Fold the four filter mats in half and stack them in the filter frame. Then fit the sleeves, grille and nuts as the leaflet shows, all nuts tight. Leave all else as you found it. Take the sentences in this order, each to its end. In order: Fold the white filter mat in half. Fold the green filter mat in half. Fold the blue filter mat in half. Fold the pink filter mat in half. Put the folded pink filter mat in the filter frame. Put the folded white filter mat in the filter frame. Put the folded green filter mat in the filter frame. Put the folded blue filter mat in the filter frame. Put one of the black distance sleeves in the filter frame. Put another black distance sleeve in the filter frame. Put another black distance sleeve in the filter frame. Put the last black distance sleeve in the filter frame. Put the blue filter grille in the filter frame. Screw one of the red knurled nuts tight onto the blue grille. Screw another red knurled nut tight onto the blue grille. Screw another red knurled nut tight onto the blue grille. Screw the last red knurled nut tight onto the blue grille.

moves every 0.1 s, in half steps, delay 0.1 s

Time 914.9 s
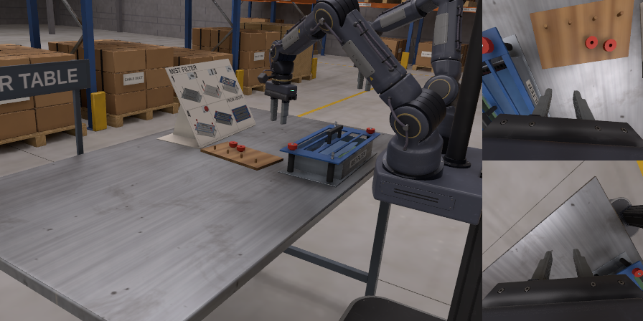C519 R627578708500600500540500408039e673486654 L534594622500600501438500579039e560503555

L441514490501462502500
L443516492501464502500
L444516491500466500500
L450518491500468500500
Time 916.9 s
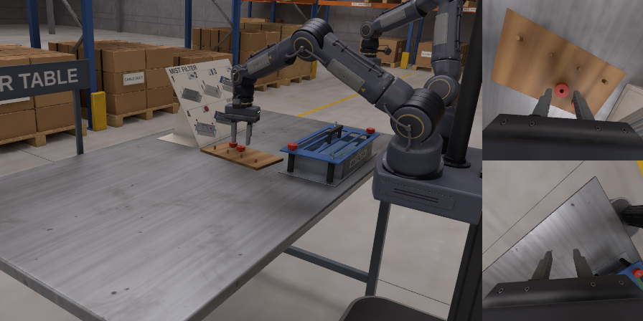C519 R627578708500600500540500408039e673486654 L505615620500600501405500532039e549522564

L502518496
L503518498498500501500
L502514496
L502508499
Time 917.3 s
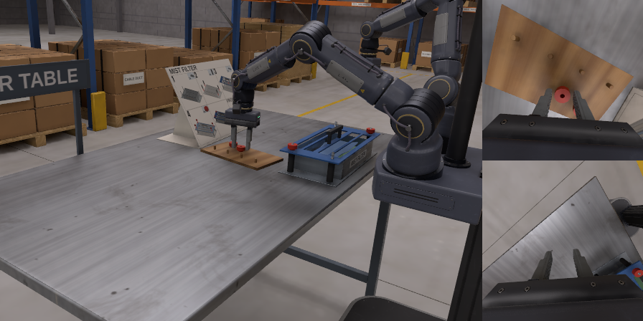C519 R627578708500600500540500408039e673486654 L505619620500600500405500532039e548523565

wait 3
L502498499500500500461
hold
hold
L500498497
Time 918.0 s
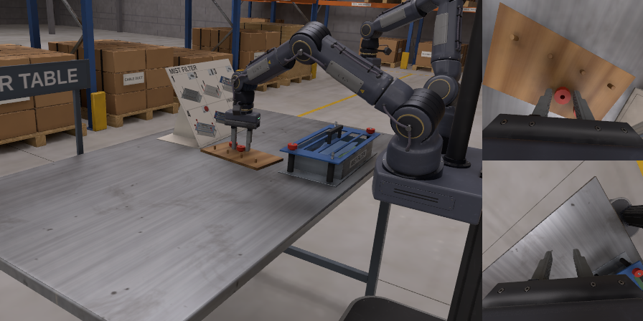C519 R627578708500600500540500408039e673486654 L505619620500600500405500532039e548524566

hold
hold
hold
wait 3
L503480498
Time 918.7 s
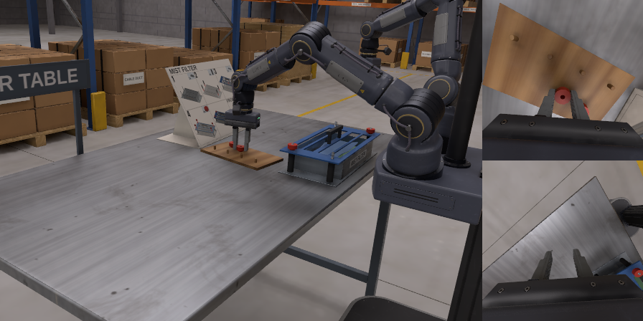C519 R627578708500600500540500408039e673486654 L505619620500600500405500532028e548524566

L503460498
L503446498
L505448496
L508448497
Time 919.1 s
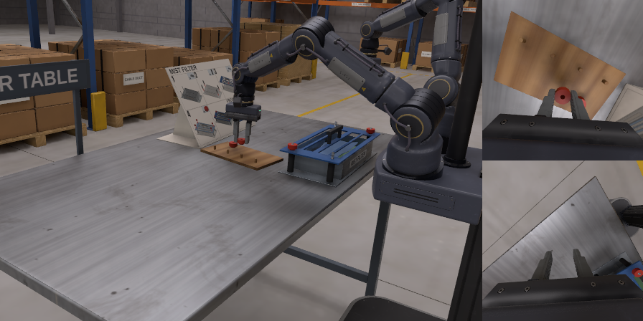C519 R627578708500600500540500408039e673486654 L505612620500600500405500532028e550520564

L514450499
L529450505500502500500
L547452514502504499500
L566454522502506499500
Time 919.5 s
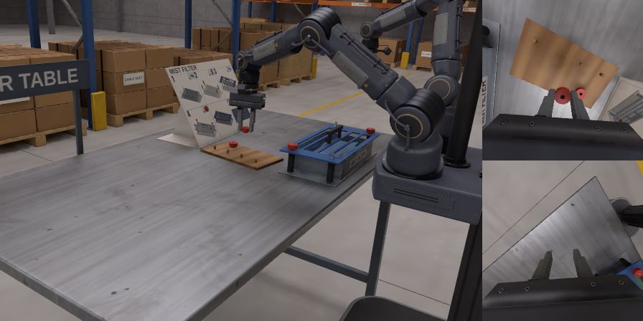C519 R627578708500600500540500408039e673486654 L509601621499600500406500533028e553515562

L578458528500508500500
L583466531500508500500
L584474533500508500500
L582484532499506498500
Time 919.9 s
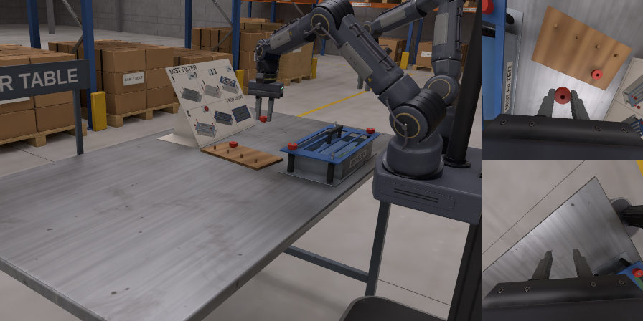C519 R627578708500600500540500408039e673486654 L525594627500600500408499538028e560507562

L582488532499506498500
L582492532502506499500
L586492534502506499500
L584492536500506500500
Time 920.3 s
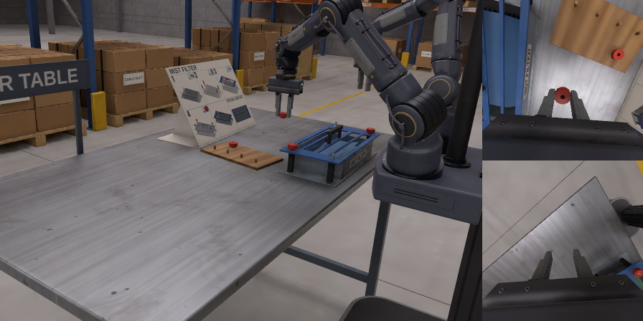C519 R627578708500600500540500408039e673486654 L542592634500600500409500542028e566503565

L584494536500506500500
L584496536500506500500
L580496534502506499500
L577496533502506499500
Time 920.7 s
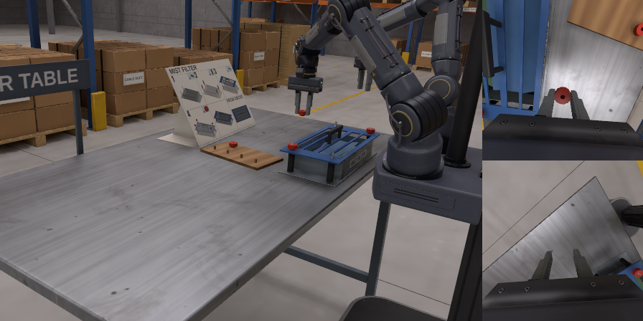C519 R627578708500600500540500408039e673486654 L560591642500600500411500546028e572501570

L573498531500506500500
L570500531500504500500
L566502529500504500500
L562504527
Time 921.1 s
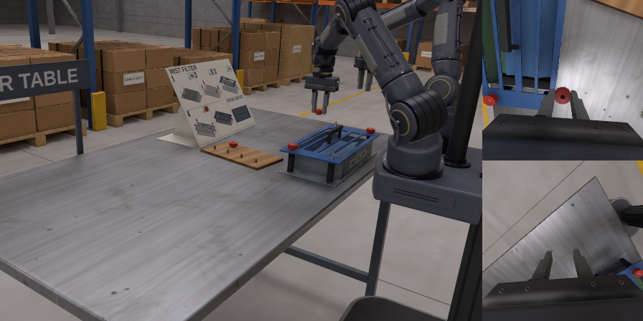C519 R627578708500600500540500408039e673486654 L575591649500600500413500549028e578501576

L558504525500504500500
L554504523
L549504520502504499500
L543504519
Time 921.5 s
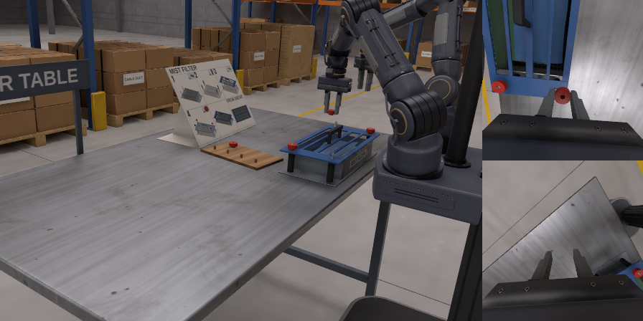C519 R627578708500600500540500408039e673486654 L587592655500600500414500551028e583502582

L538504516
L522502508
hold
hold
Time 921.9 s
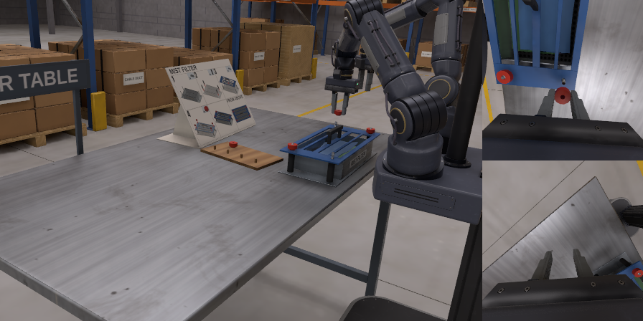C519 R627578708500600500540500408039e673486654 L593593658500600500415500552028e586503586

hold
hold
L498506494
L496512488500502503500
L493516485
